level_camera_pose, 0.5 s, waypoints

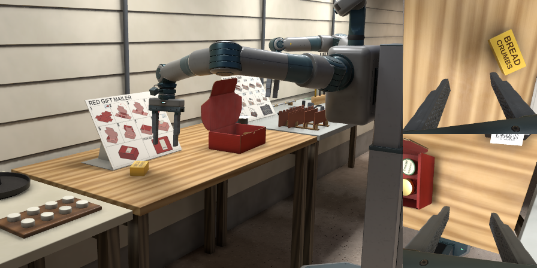R 361 321 2488, -10 98 -14, 55 17 82, 72. L -135 413 1805, -3 100 -9, -93 0 37, 72. Base. Camera 534, 0 21 98, 100 0 0
R590580872490598486555517582072 L466603701497600491407500537072 B500500500

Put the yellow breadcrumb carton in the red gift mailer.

R590580872490598486554518582072 L441612701499599490400500509072
